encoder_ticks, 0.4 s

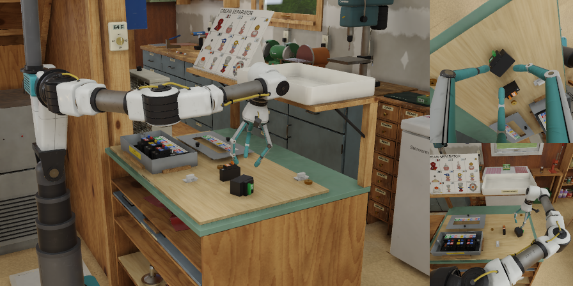R joints 95 65 -88 67 -80 99 62, 554 -448 1000, -8 20 -98, -51 84 21, 60, tips 0 -36 200, 32 18 200, -31 18 199. Torso joints 348. Base. Camera -300 -1802 1558, 46 84 -30, 88 -48 -1
3127,2793,1052,2807,1142,3171,2749,60,0,-36,200,32,18,200,-31,18,199,348,0,0,2048

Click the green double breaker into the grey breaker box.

3103,2785,1047,2721,1134,3157,2785,60,0,-35,200,32,18,200,-31,19,199,348,0,0,2048
